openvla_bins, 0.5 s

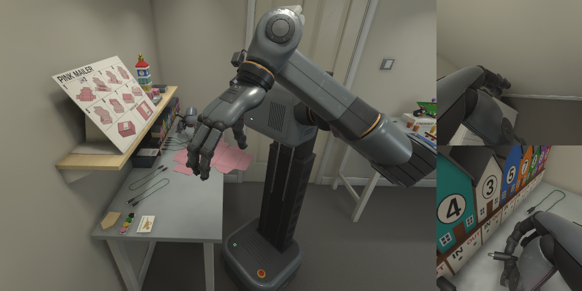R -290 -99 1548, -41 84 34, -17 -44 88, 0, tips 17 34 107, 25 55 109, 6 45 63, -14 43 57. L 4 15 407, 0 86 51, 79 -31 53, 96, tips 17 13 122, 29 -106 123, 6 -107 125, -18 -107 121. Base. Camera 743, 0 -86 -51

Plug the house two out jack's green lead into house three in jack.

133 119 148 129 177 153 0 128 128 128 128 127 127 128 128 128 128 128 128 128 128 128 128 128 128 255 128 128 128 128 128 128 128 128 128 128 128 128 128 128 128
